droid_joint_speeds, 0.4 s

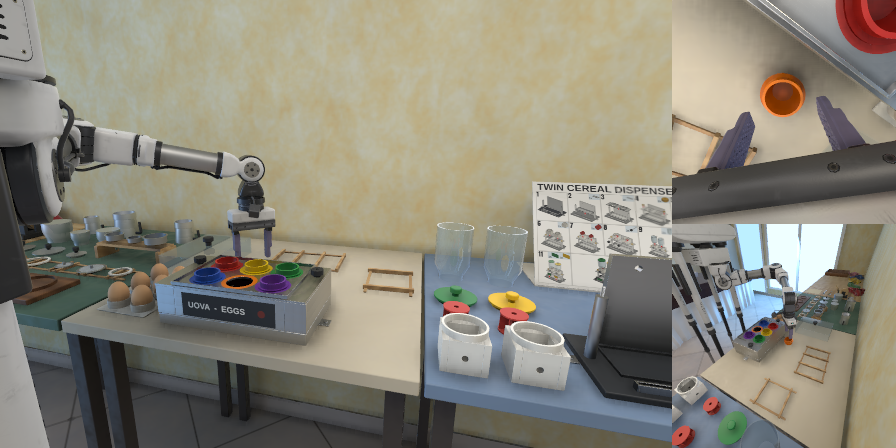R joints -46 97 100 101 85 80 81, 750 -29 80, -1 0 -100, -72 70 1, 68. Torso joints 648. Base. Camera -29 -446 370, 94 23 -23, 24 -97 1

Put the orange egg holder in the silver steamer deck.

[0.02, -0.05, 0.06, -0.02, 0.06, -0.05, 0.00, 0.38, 0.000, 0.000, 0.000, 0.000]
